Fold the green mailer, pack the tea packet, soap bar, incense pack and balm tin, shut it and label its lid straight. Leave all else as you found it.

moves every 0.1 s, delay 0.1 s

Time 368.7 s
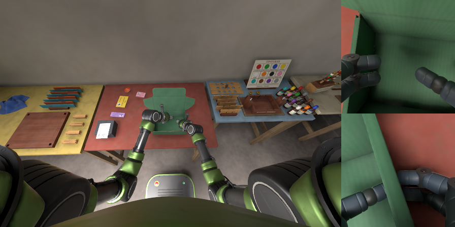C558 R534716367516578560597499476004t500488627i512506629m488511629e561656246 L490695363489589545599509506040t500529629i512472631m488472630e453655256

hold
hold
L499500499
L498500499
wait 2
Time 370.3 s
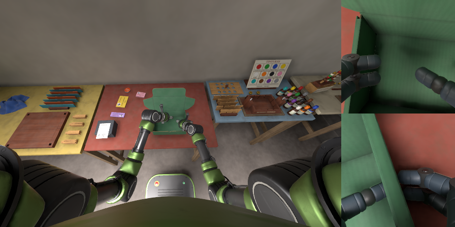C558 R534715367516578560597499476008t500485627i512508630m488513630e561655246 L489696363489589545599509506040t500529629i512472631m488472630e453655255

R500478499t500492501i500512500m500507500
R500467499500498501500t500483501i500518500m500516500
R500460499498496502500t500489501i500506501m500510501
R498457496495492503500t500483501i500510501m500516500
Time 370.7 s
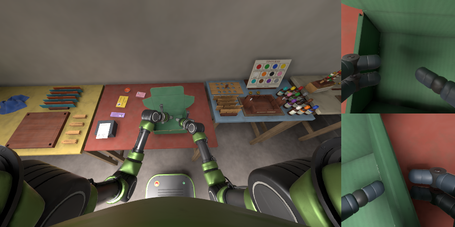C558 R534707367514578560597500478033t500473629i512523630m488524630e561655245 L489696363489589545599509506040t500529629i512472631m488472630e453655255

R496458494493488505500t500492501m500508500 L500500499
R494467493491485507500t500497502i500508500
R494476494490483508500t500504500i500504500m500499500
R494486496490483507500
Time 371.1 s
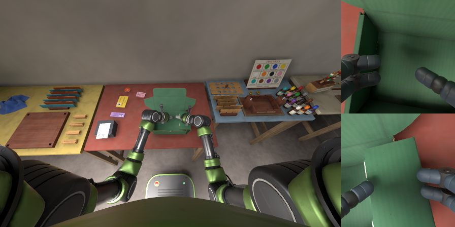C558 R532695365501584555600504491052t500463630i512531631m488534630e561655247 L489696363489589545599509506040t500529629i512472631m488472630e453655255

R495492498491484507500m500498500
R496496499493489505500
hold
hold
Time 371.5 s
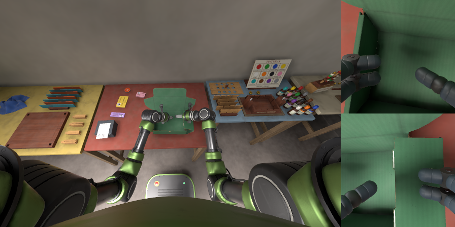C558 R530692364486588545599512508048t500466630i512531631m488532630e560655255 L489696363489589545599509506040t500529629i512472631m488472630e453655255

hold
hold
hold
R504498495t500492511i500509511m500508511 L483497500501501499500
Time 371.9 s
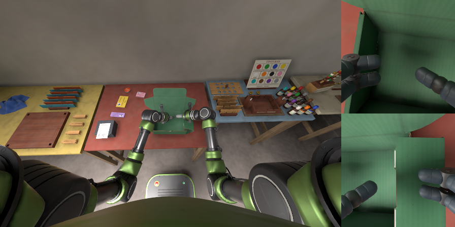C558 R530692364486589544599512508048t500467630i512531631m488532630e560655255 L489696363489589545599509506040t500529629i512472631m488472630e453655255

R508496491t500485516i500512515m500512515 L467496500502502499500
R511494488t500479514i500524514m500523514 L455500499504502498500
R512494488t500476507i500522507m500522507 L456507499506502498500t500497500i500502500m500503500
R512495490t500472502i500529502m500528503 L468521498508501498500t500495498i500503499m500503499
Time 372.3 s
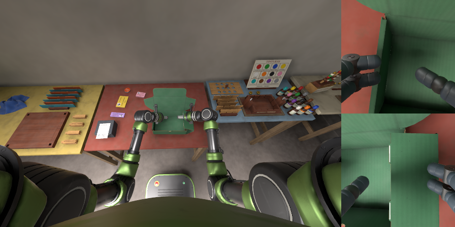C558 R533691361486589544599512508084t500449645i512550646m488550645e560655253 L479695363492588548600507504039t500529629i512472631m488472630e451655252

R510497492501499502500t500480500i500520500 L483533499510500499500t500497500i500503500m500503500
R508498495501498503500t500488499 L495541499511500500500t500496500i500505500m500505500
R505499497501498505500 L499540499511500500500t500499500i500501500m500501500
R503499498500498505500i500501500 L501534499509501499500t500492496i500506498m500506498
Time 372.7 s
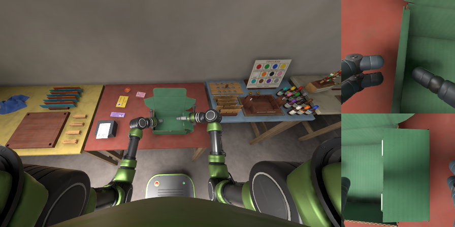C558 R536690359483588545599514509126t500425645i512574647m488574647e560655250 L473706364493582557600505504031t500524629i512476630m488476630e450656246

R502499498500497505500 L502526499506502498500t500496500i500505500m500505500
R502499499501497505500 L502519499503502498500m500504501
R502499499501497506500 L501514499t500498502i500504501m500503501
R502500499501497506500 L500511498t500497499i500503499m500503499
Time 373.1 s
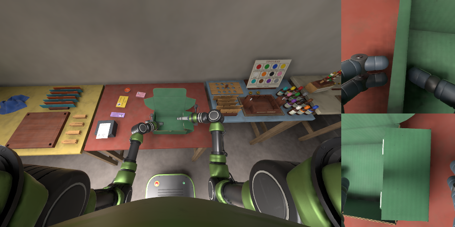C558 R537690359476586545597520512126t500425645i512574646m488574647e561656251 L474714364496578562600503502022t500520628i512481630m488481630e450656244

R502500499501497506500 L500510498501500500500t500489494i500509496m500509496
R502500500501497505500 Lt500498500i500502500m500502500
R501500499500497505500 Lt500494497i500505498m500505498
R501500499500497505500 L500508499t500505504i500497502m500497502
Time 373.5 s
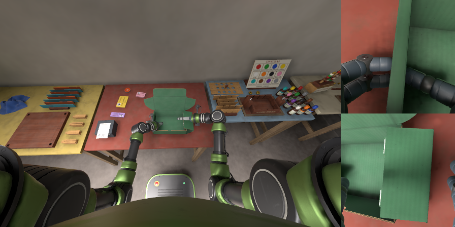C558 R537690359469584545595527516126t500425645i512574646m488574647e560655252 L473715364496579561600503503010t500514626i512486629m488486629e450656246

R501499499500498506500 Li500497502
R502499499501497506500 Lm500497502
R502499499501497505500
R502500499501497505500
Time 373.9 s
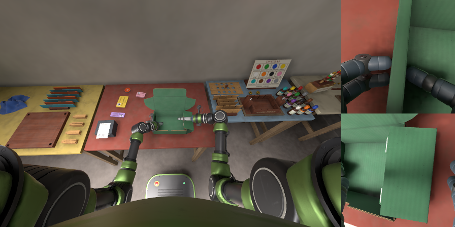C558 R538689359461581544592534520126t500425645i512574646m488574647e561655253 L474715364496580560600503503017t500518629i512484631m488484630e450656246

R501500499501497505500
R501500499500497506500
R501499500500497506500
R501499500500497505500
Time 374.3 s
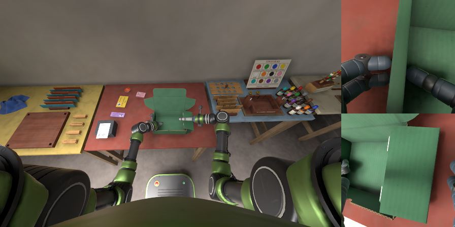C558 R538689358455578543589539523126t500425645i512574646m488574647e561655254 L474715364496580560600503503017t500518629i512484631m488484630e450656246

R501499500501498505500
R502500499501497505500
R501500499501497506500
R501500499500497506500
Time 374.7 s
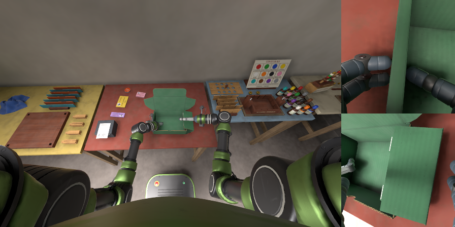C558 R539689358448574542585545527126t500425645i512574646m488574647e562655256 L474715364496580560600503503017t500518629i512484631m488484630e450656246

R501501499500497505500
R500511499
R497522500500499502500
R494529500
